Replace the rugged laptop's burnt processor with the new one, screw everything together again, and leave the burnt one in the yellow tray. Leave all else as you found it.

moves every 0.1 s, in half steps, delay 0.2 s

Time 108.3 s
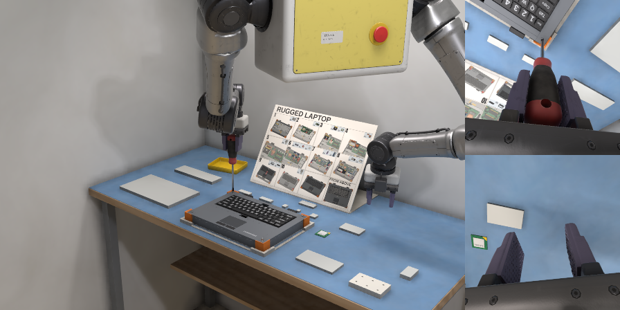C520 R610681637506598517595500468052e659605574 L501661699500600500406500533031e493606618

L498488504500596500500
L498494502500612500500
L500494502500616498500
L500494502498616498500
L500494502500616500500
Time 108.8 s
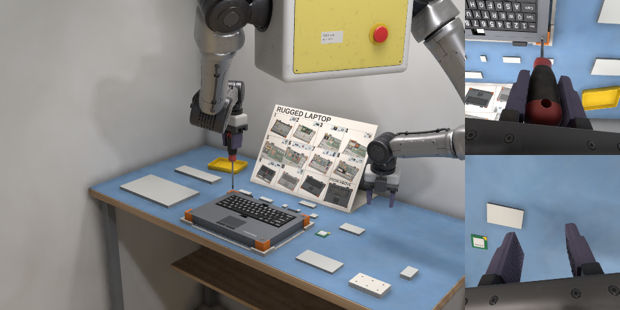C520 R610681637506598517595500468052e659605574 L501658699499600500443499582031e488605619

L500496502500616500500e463480512
L500500500500616500500
L500498502498616500500
L500500502498616500500
L500500502500616498500
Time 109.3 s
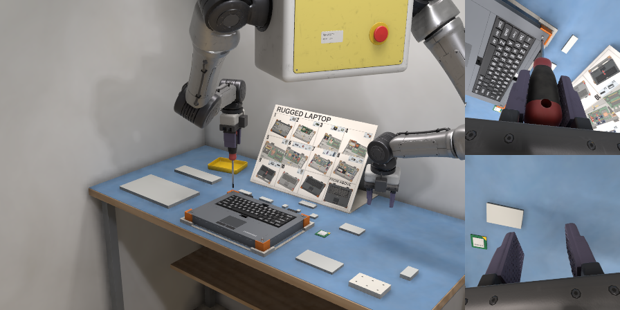C520 R610681637506598517595500468052e659605574 L501657699500600501545500589031e479601621

L500500500500616498500
L502498498500616500500
L502498500500616500500e476476515
L500498500498616500500
L500498500498616500500
